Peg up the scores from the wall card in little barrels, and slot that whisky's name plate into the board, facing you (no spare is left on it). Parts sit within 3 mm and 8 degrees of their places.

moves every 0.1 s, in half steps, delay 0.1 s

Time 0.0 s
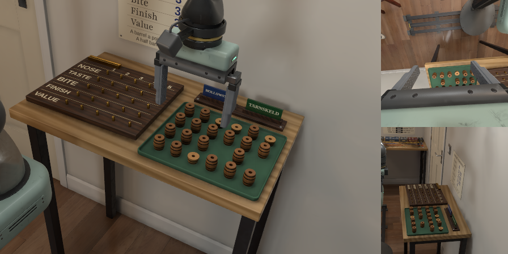C537 R508593386500600500410500544110e421525407

hold
B500496500
B500484500
B500469500
B500456500
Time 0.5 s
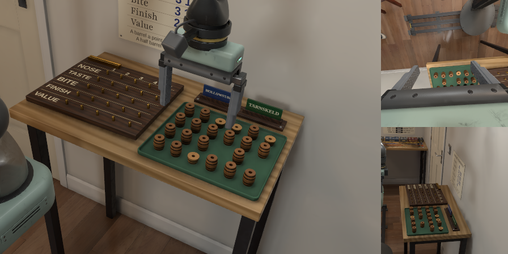C537 R512593384500600500410500544110e423525405

B501447500
B501443500
B500443500
B500449500
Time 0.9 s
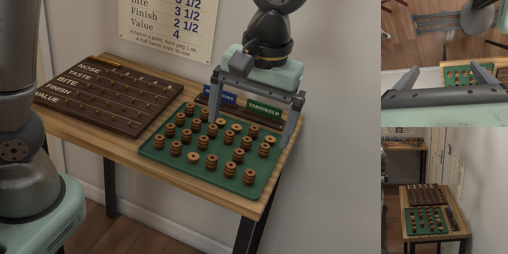C537 R533593374500600500410500544110e443525396

B500459500
B500473500
B500488500
hold
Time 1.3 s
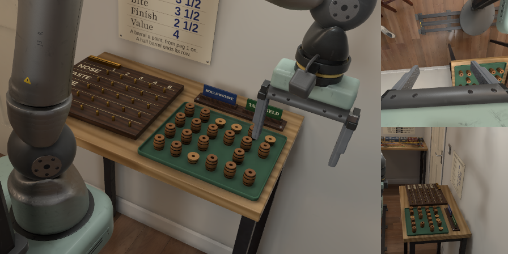C537 R548593366500600500410500544110e460525388

hold
hold
hold
hold
R500496500
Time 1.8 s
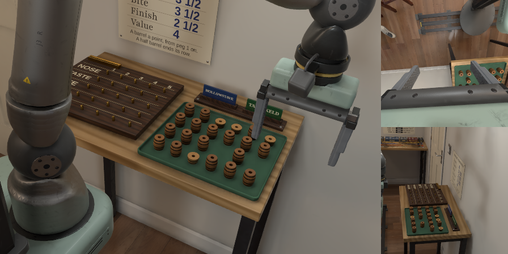C537 R547593367500600500410500544110e460525388

R500486500e500486500
R500470500e500468500
R500458500e500458500
R500452500e500458500
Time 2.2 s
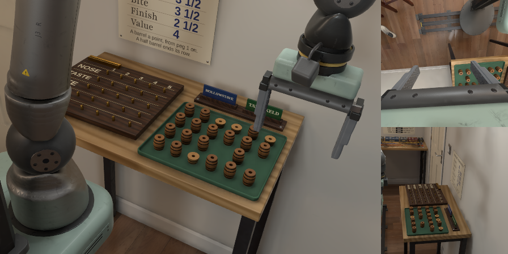C537 R547588367500600500410500544110e460522388

R500456500e500460500
R500468500e500460500
R500484500e502474501
hold
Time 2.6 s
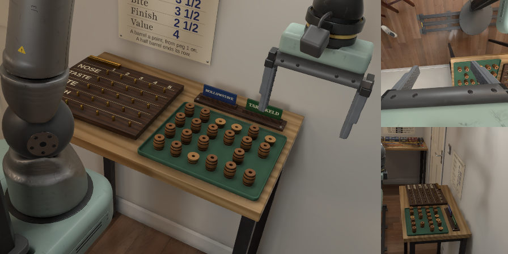C537 R548580367500600500410500544110e460512388

hold
hold
hold
R495500519500494500460
R489500540500488500460
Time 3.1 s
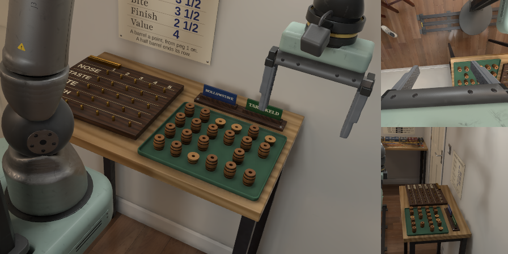C537 R547580367500600500410500544110e460511388

R482502559500480500460
R478508574500474500474
R476512590500470500500
R474518599500466500500
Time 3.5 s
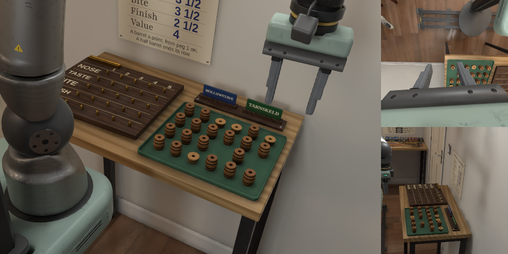C537 R544581379500600500405500531046e454511387

R473524600500466500500
R471526599502466501500
R472530598502466501500
R472536598500466500500
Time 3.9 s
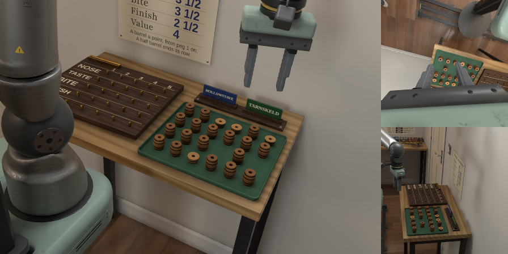C537 R538585401500600500400500506045e450510386

R471540596500466500500
R470542594500466500500
R471544589502466501500
R471548589502466501500
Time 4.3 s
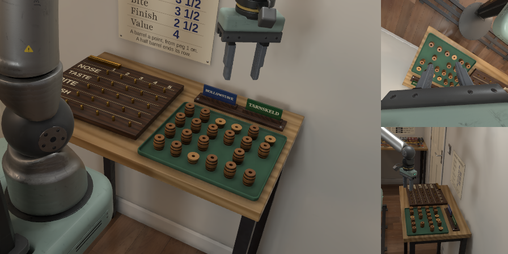C537 R531594422500600499402500479045e451510389

R470552588501464498500
R468556587501464498500
R468558584502466501500
R469562579502466501500
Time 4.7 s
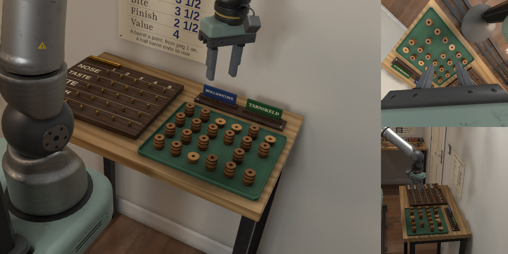C537 R525606441500600500411500454045e455511396

R468566577500466500500
R468568574500466500500
R468572571500466500500
R468576567501466498500
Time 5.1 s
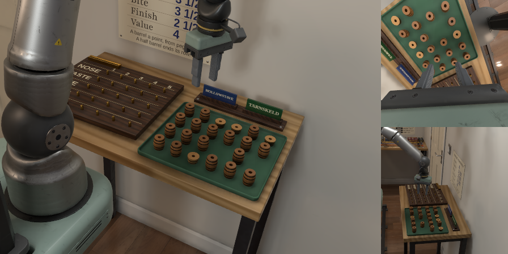C537 R517620459500600499427499432045e461514407

R469580562503466500500
R471582556502466501500
R474576546500470500500
R477566536501476498500
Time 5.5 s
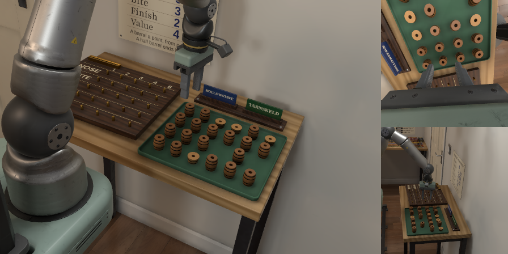C537 R511638472500600500447500415045e467519420

R484550523503482500500
R493532512500488500500
R496516505500494500500
hold
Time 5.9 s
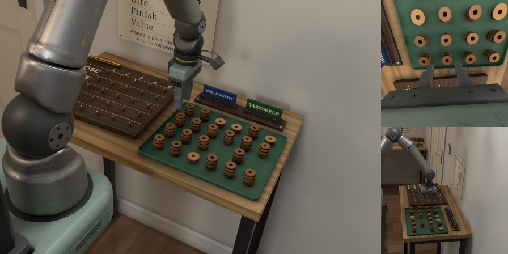C537 R507649478500600500460500409045e471524428

hold
hold
R501518493
R500536487
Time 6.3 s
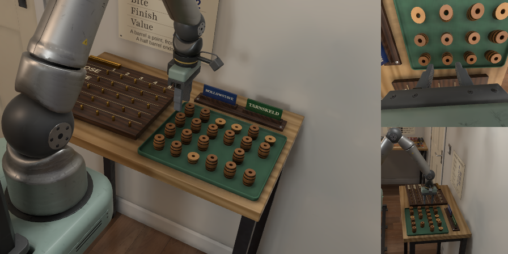C537 R507650478500600500460500408045e472524428

R500542490
R498538496
R498536499
R500534500
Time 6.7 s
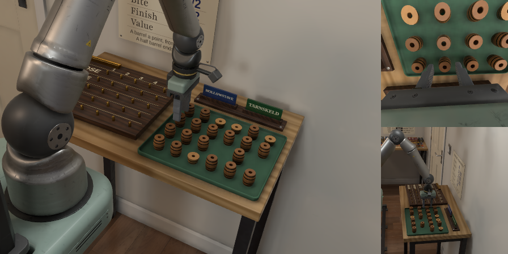C537 R507658476500600500460500408045e475527432

R500522500
R500512500
hold
hold
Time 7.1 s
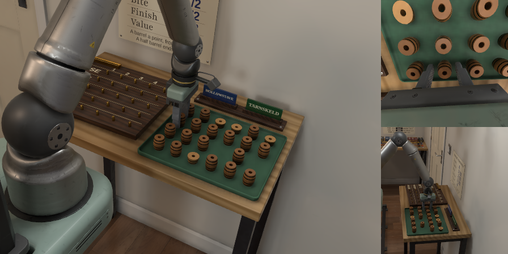C537 R507663476500600500460500408045e477530435

hold
R500500500500502500460
R500500500500502500460
R500500500500500500466
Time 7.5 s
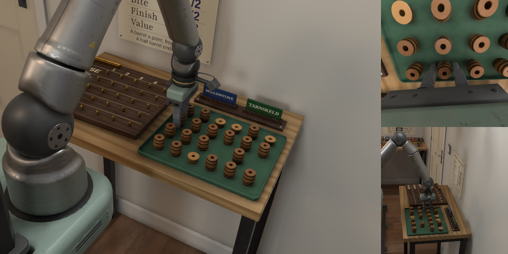C537 R507664476500600500460500408034e477530435

hold
R500490500
R500476500
R499458502
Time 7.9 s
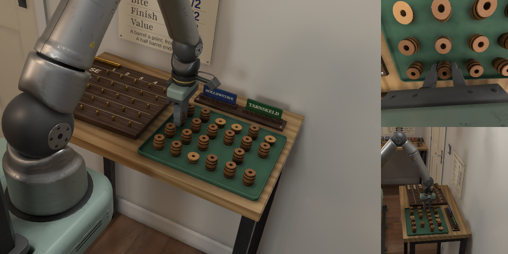C537 R507662476500600500460500408028e477530434

R495444506
R480438520
R459444539
R441458556
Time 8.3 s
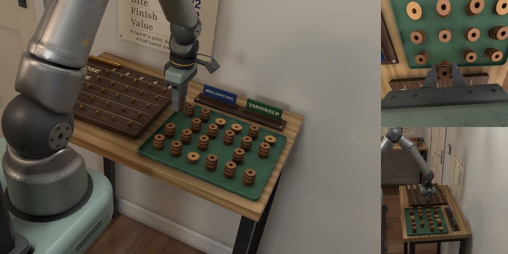C537 R505652478500600500460500408028e471525429

R427474568
R422488574
R421498575
R421500575
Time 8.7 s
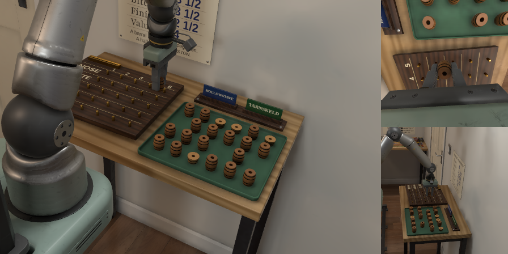C537 R490645492500600500460500408028e464524432

R421500575e464518543
R421500575
R421500573
R422502574
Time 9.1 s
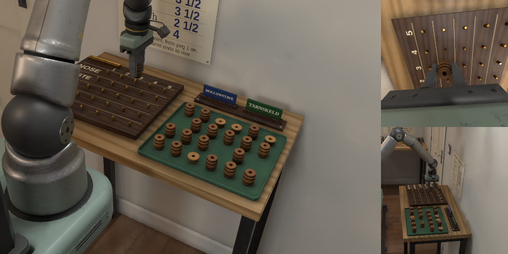C537 R470645511500600500460500408028e456528441

R421504575
R425508571
R432510564
R446512549
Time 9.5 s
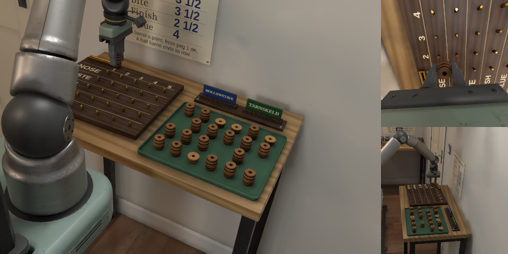C537 R455646525500600500460500408028e450535451

R463512535
R480508520
hold
R499502502
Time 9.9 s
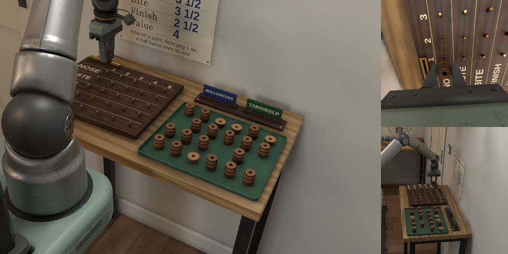C537 R446648533500600500460500408028e446541457

R500500500
hold
R500508500
R500524500
R502534501
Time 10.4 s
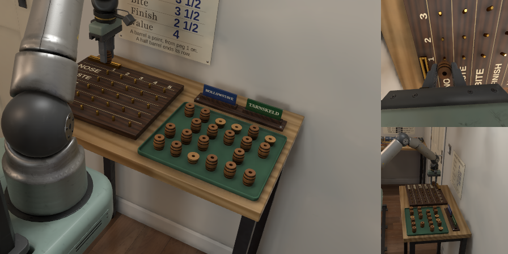C537 R446649533500600500460500408028e446541457

R500530500
R500526500
R500524500
R500520500
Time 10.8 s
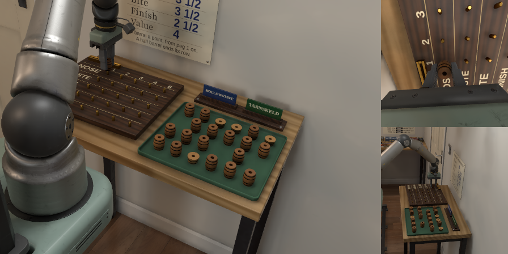C537 R446655533500600500460500408028e446544460

R500516500
R500510500
R500504500
hold
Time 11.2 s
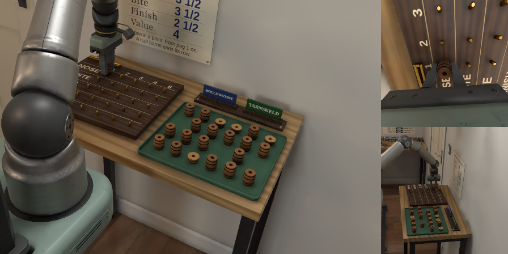C537 R446659533500600500460500408028e446546461

hold
R500500500500500500512
hold
hold
